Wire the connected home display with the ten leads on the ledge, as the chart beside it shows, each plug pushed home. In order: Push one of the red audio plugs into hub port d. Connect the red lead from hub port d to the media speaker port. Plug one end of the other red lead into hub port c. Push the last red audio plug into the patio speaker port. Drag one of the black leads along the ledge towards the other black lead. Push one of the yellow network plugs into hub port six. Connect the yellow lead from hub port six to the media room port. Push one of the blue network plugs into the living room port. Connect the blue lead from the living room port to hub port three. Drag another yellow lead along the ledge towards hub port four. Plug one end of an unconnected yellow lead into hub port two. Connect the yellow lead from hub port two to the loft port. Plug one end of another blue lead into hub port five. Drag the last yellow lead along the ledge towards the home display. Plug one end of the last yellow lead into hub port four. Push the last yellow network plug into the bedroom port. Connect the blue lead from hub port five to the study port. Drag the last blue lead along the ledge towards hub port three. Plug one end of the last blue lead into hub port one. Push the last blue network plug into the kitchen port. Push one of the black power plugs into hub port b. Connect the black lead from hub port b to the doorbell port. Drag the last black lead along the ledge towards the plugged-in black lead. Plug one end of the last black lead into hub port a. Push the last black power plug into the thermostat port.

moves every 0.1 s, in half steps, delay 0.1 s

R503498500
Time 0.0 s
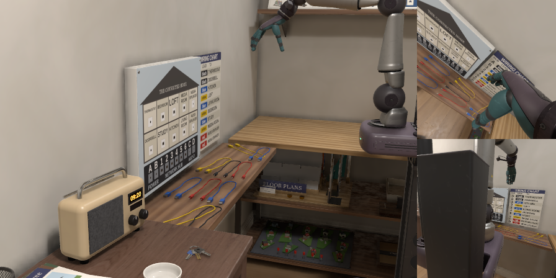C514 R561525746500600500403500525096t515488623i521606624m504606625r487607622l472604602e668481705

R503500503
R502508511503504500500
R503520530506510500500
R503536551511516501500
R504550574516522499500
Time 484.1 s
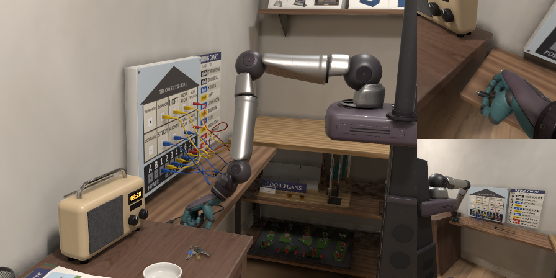C514 R491657586490592462403500525001t518534606i519556607m506544569r490540561l479540555e535533642

Rt500503499i501496498m500500497l500500498
R501498501t500505498i501494497m500500497r500501498l500501498
R501492501t501511494i503489493m500501498
R503484503500502500500t502518490i504483489l500501499
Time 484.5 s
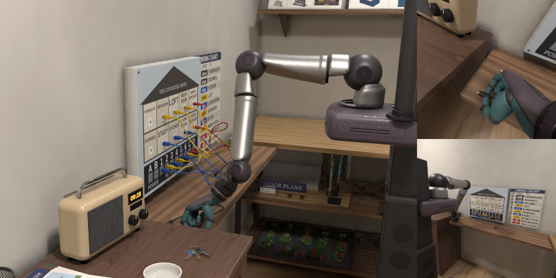C514 R491657586491592462403500525001t518534606i519556607m506544565r490541558l479540553e535533642

R501474507501506501500t501514492i503486491m500501498r499501498l500501499
R499466511501512501500t501509496i502490495m500501498l500501498
R498464518501518501500t501507497i502492496
R494464527500524503500r500501499
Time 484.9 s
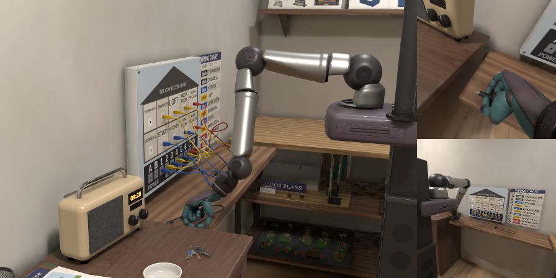C514 R491652588488592463405499530001t518535606i519556608m506545563r490542557l478542551e535529641

R494468535500530503500
R491472541500536503500
R490478546501542501500
R487480549503546503500
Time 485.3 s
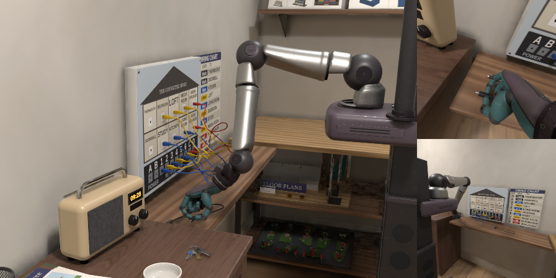C514 R489648594480592466412498548001t518535606i520556608m506545563r490543556l478542551e535525641

R487480552503546503500
R487482554503548503500t501508496
R485482556503548503500
R485482559504548504500e500500500
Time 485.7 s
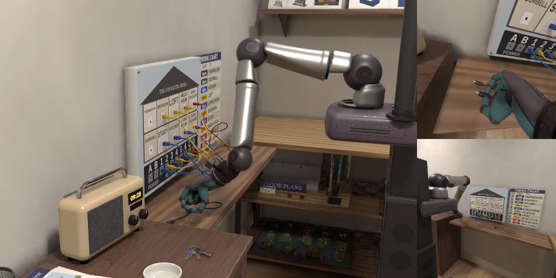C514 R486645604470592475429496570001t518535606i520556608m506545563r490543556l478542551e535523640

R485480559505548503500t501510495i500490494e500500500
R485480559504548502500t501508496i500492495e501498504
R484480560504548502500e501498504
R482480561504548502500e500504503
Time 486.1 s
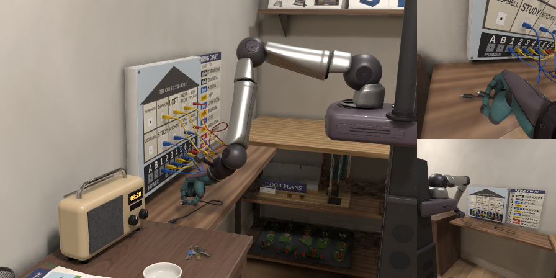C514 R483642614463592486451493587001t518535606i519556607m506545563r490543556l478542551e536523641

R482480561504548502500
R484480560504548502500
R484480560504548502500
R482480558504548502500
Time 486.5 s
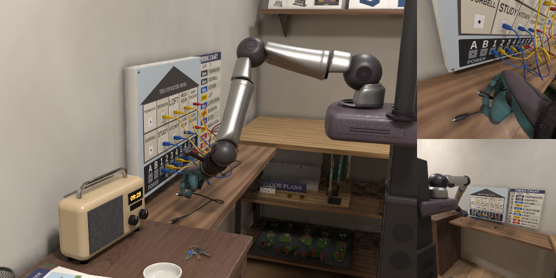C514 R480639625460592499477491597001t518535606i519556607m506545563r490543556l478542551e536523642

R481482560506548500500
R481482560504548499500
R481482560504548499500
R480480558504548499500
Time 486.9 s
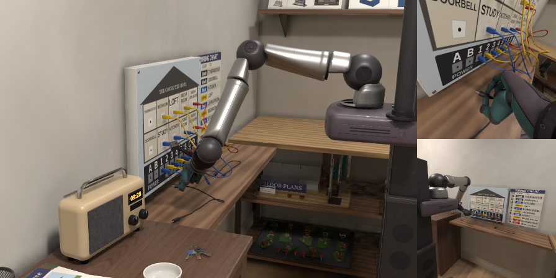C514 R476636635462592513505488599001t518535606i519556607m506545563r490543556l478542551e536525642

R474482555503544500500
R469484552501540499500
R462488547501532499500
R458488543501526499500
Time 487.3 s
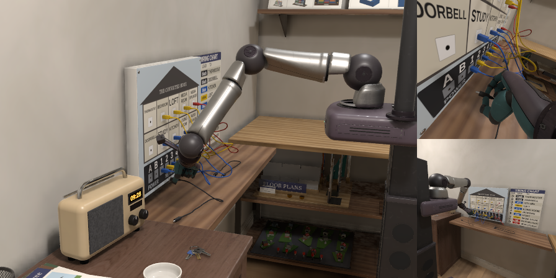C514 R471633644467592522528487595001t518535606i519556607m506545563r490543556l478542551e535530642

R461492532501516499500
R466494522
R479496513
R490496506501502501500
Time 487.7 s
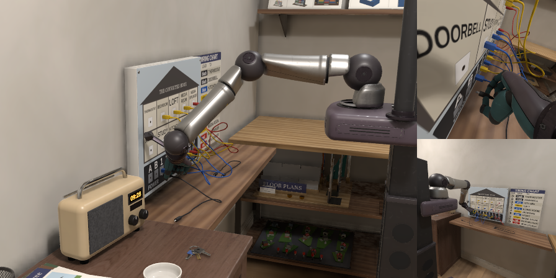C514 R465632649469592525535486593001t518535606i519556607m506545563r490543556l478542551e535534640

hold
hold
hold
R500502503500502506500
R496504504501504510500
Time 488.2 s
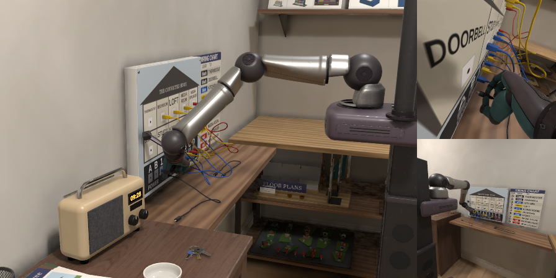C514 R465632649469591526536486592001t518535606i519556607m506545563r490543556l478542551e534535640

R493506504502504511500
R493504504502504511500
R493500504502504509500
R493498504
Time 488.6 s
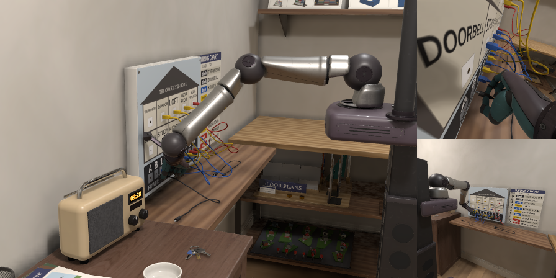C514 R463633650464589528539487591001t518535606i519556607m506545563r490543556l478542551e534536639

R493496504
R493496504
R493494504
R493492504
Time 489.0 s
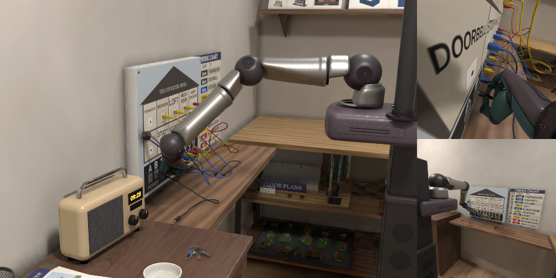C514 R462633650463589529540487591001t518535606i519556607m506545563r490543556l478542551e534537638

Rt501510495i502490494
Rt502512494i503488493
R497496503t503514492i503486491
Rt503516491i503485490
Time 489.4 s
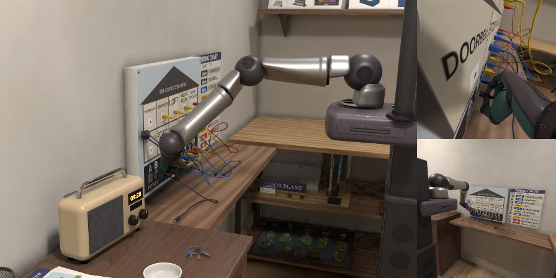C514 R461633650464589529540487591001t517535606i519556607m506545563r490543556l478542551e534537638

Rt503517489i504483488
Rt503518489i504482488
R496496504501500501500
R493496504503500503500
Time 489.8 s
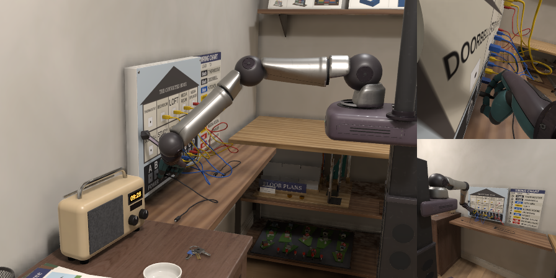C514 R461633650463589529540487591000t517535605i519556607m506545563r490543556l478542551e534537638

R490494504504500504500
R487494506502498506500
R487494506502498506500
R485492508502498506500
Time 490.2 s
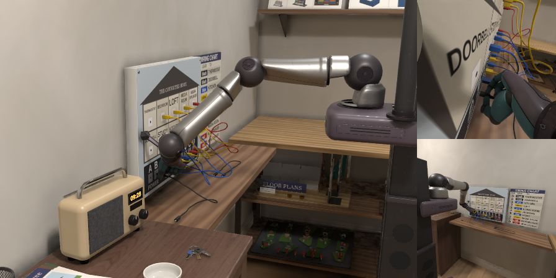C514 R460633650462587530540486591000t516536605i519556608m506545563r490543556l478542551e534538637

R483492507504500507500
R480492507504500507500
R483492507
hold
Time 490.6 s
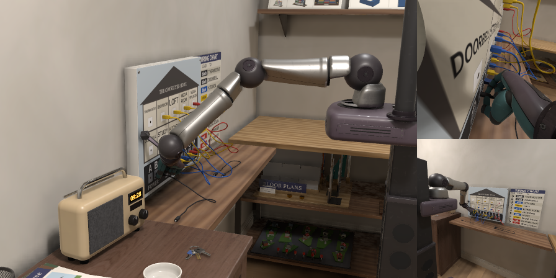C514 R459632651459586532541486590000t516536605i519556608m506545563r490543556l478542551e534539636

hold
R487494506501498501500
hold
hold
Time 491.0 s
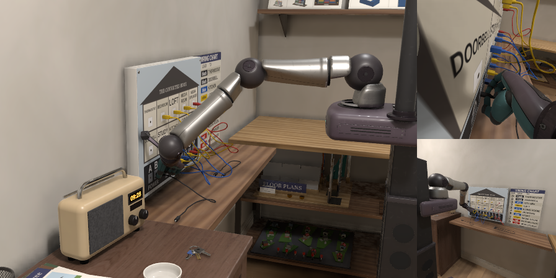C514 R459632651459585532540486590000t515536605i518557608m506545563r490543556l478542551e534539636

R497494503
R506494500t504513493i503485491
Rt501505498i501495497
R506494500t500499500i500501500
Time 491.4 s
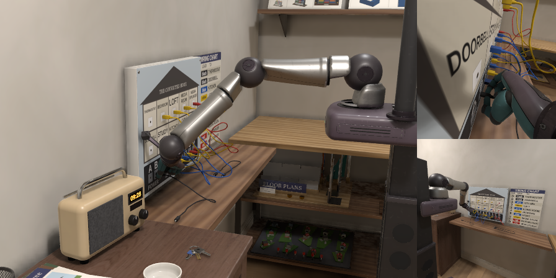C514 R459632651458585532540486591000t515536605i519557608m506545563r490543556l478542551e534538637

Rt499497500i499503500
Rt499495500i499505500
Rt501493501i499507499m500499505r500500503l500499504
Rt502497501m500498507r500499504l500499503
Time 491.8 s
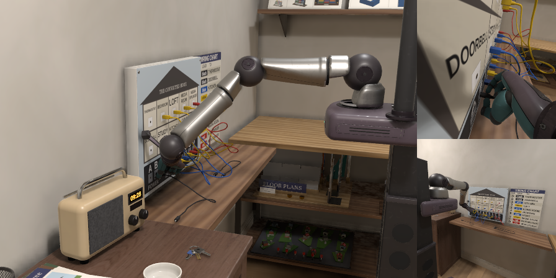C514 R459632651458585532540486591008t515530606i518562608m506545564r490542557l478541552e534537637

Ri500502500m500498507r500498507l501498506
Rt502501500m500500506l500499503
Rm500500504r500501503l500500503
Rm500500503r500500502l500500502
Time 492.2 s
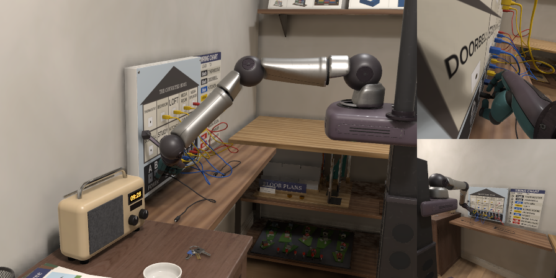C514 R459632651458585532540486591010t517530606i518564608m506544572r490541563l478540557e534537637

Rr500500502
hold
Rl501500501
Rr500499501
R506494500
R513484497
R519474491499494501500
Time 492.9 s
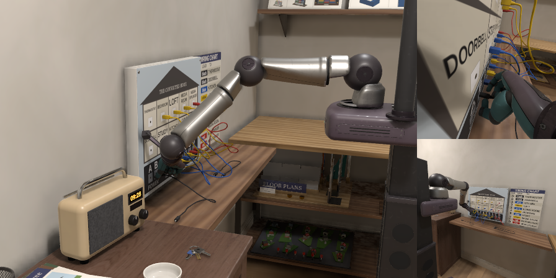C514 R460631650458585532540486591009t518530606i518564608m506543574r490540566l479540559e534537637

R525464486499488501500
R527462482497478500500t500498500i500502499
R527466482497470500500
R522476483497462500500
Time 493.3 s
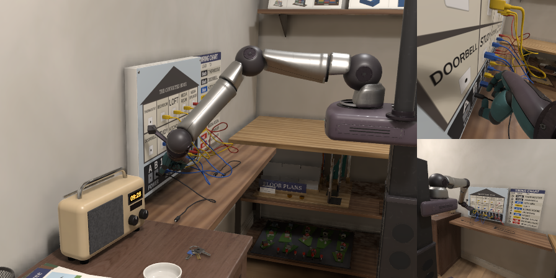C514 R463626648455585526530487594011t518528606i518566607m506543574r490540566l479540559e535527641

R518486481496456498500
R515494481496454498500
R514498482497452497500
R515504481497450497500e515470532
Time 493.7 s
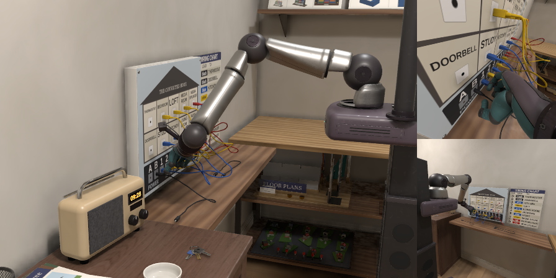C514 R465624644451586512505488599012t518528606i518566607m506543574r490540566l479540559e538518645

R517506480496450496500
R518510478496450496500
R520512477496450496500
R521514476496450496500
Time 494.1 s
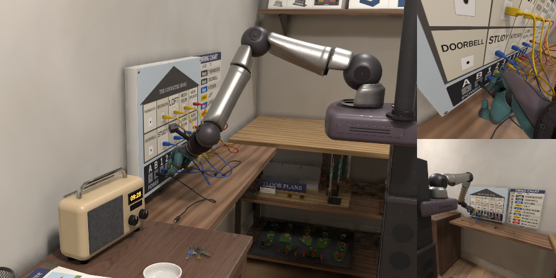C514 R468626639452587496476490596012t518528606i518566607m506543574r490540566l479540559e540514650

R523514474496450496500
R526516475498450494500
R527516476498450494500
R524514476499450496500
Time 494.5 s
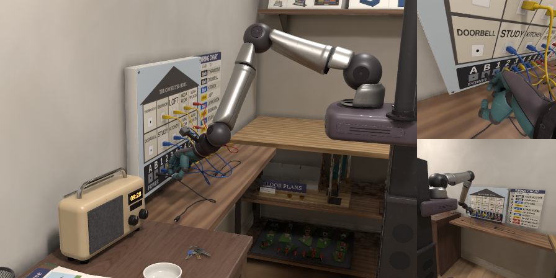C514 R472629633459589480445493584012t518528606i518566607m506543574r490540566l479540559e542512654

R523512477499450496500
R523512477498450494500
R521514479499450493500
R520516474499450493500
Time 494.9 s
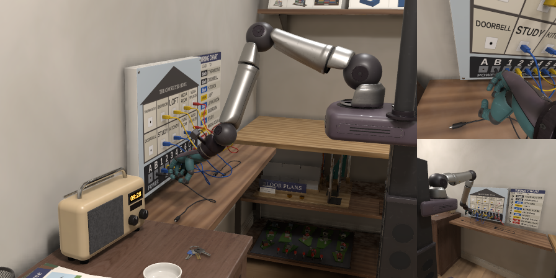C514 R475631630468590470426496567012t518528606i518566607m506543574r490540566l479540559e545511659

R519518473500450494500
R516520470500452494500
R513524472502456496500
R510530469502462496500
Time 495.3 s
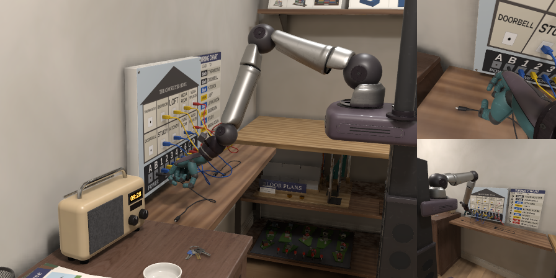C514 R478636624482591463409499541012t518528606i518566607m506543574r490540566l479540559e546514664

R506536471502470496500
R503538470503478497500
R501536475501486499500
R501528483
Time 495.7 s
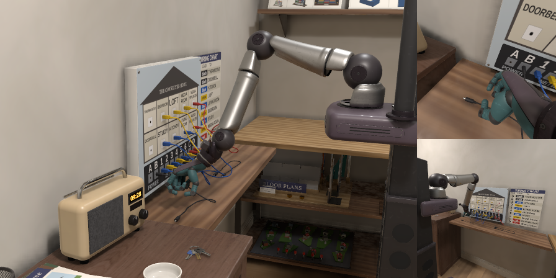C514 R478641619488592462405500530012t518528606i518566607m506543574r490540566l479540559e545520664

hold
R503506497
hold
hold
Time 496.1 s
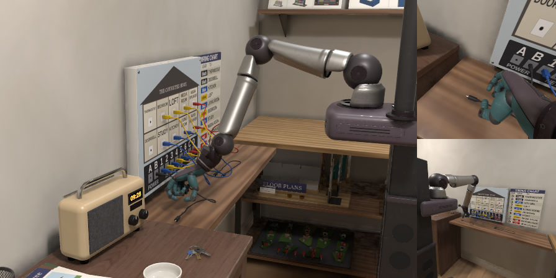C514 R478644618488592462404500529012t518528606i518566607m506543574r490540566l479540559e545522664

hold
R498508489500498500500
R496520477
R492540467501496499500
R492552467
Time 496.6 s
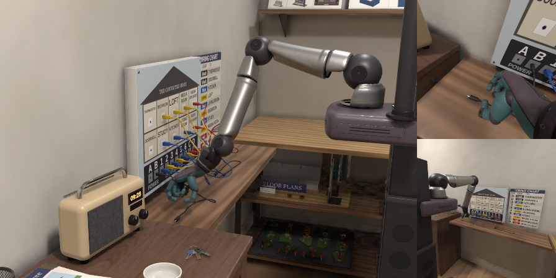C514 R478646616489592462404500528012t518528606i518566607m506543574r490540566l479540559e543525662

R496552474e486556481
R499544484
R500532494
R501522499
